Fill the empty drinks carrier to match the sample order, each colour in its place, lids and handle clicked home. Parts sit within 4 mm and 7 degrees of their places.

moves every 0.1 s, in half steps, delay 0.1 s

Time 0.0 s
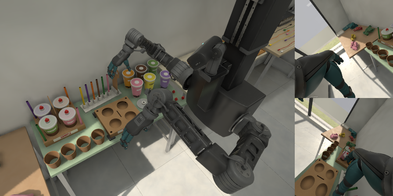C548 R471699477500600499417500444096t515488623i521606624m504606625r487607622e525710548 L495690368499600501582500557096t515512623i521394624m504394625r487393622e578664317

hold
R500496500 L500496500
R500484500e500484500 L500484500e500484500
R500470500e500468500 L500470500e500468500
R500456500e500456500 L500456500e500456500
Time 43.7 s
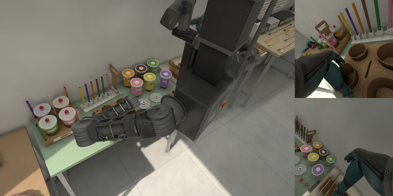C548 R579675545499600500422500563096t515488623i521606624m504606625r487607622e665682510 L463766444499600500600501497089t514505624i524402626m506401625r490460566e444690370

R455604496500476500500 L468442476499524498500
R453606497500476500500 L457456468500532500500
R453606495500476500500 L452464463500536500500
R453606495500476500500e504498496 L452464463500536500500
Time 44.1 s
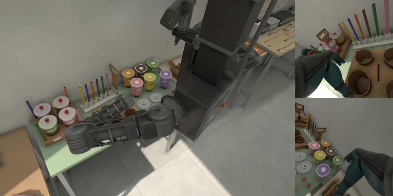C548 R569696544500600500413500549096t515488623i521606624m504606625r487607622e666686506 L455755439499600500598501478089t514505624i524402626m506401625r490460566e442680357

R455606496500476500500e499500503 L452464466500536500500
R455604496500476500500e492504511 L452464466500538500500
R453604497501476502500 L451464464500538500500
R453604497501476502500 L452464463500536500500
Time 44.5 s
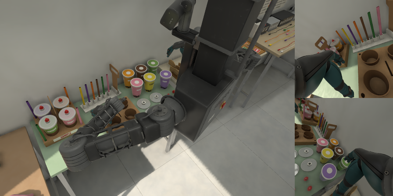C548 R560718543500600499405500532096t515488623i521606624m504606625r487607622e666686506 L445747431499600500588501453089t514505624i524402626m506401625r490460566e446672337

R455604496500476500500 L453466465502536499500
R456598497500476500500 L452466466501536497500
R463578498500482500500 L451464464499536498500
R475554499501488502500 L451464464500536500500
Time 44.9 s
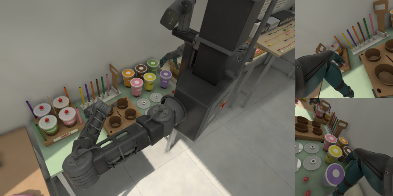C548 R550739542500600499401501515096t515488623i521606624m504606625r487607622e660680515 L435740424500600500573501432089t514505624i524402626m506401625r490460566e455666320

R488528499501494502500 L452466463500536500500
L454468467500536500500
L465474475500528500500
L476480483500520500500
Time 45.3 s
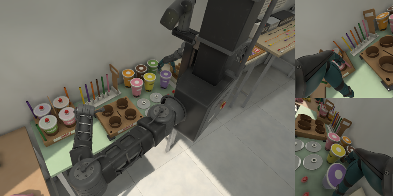C548 R548744542500600500401500512096t515488623i521606624m504606625r487607622e657674521 L426733417499600501554501416089t514505624i524402626m506401625r490460566e462664311

L488490490
L494498496500504500500
hold
hold
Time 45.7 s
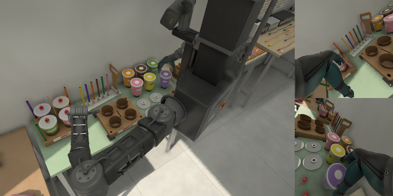C548 R548744542500600500401500512096t515488623i521606624m504606625r487607622e657674521 L423731415499600501548501413089t514505624i524402626m506401625r490460566e464663309

L502500499
hold
R499508498
R496520496
R495532494
R496540496
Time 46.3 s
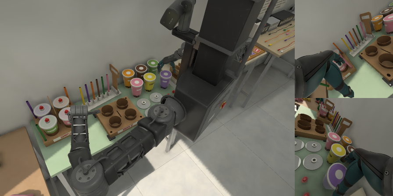C548 R547745542500600500401500512096t515488623i521606624m504606625r487607622e656673522 L424731415499600501549501413089t514505624i524402626m506401625r490460566e464663309

R499540498
R499534498
R499524498501498502500
hold
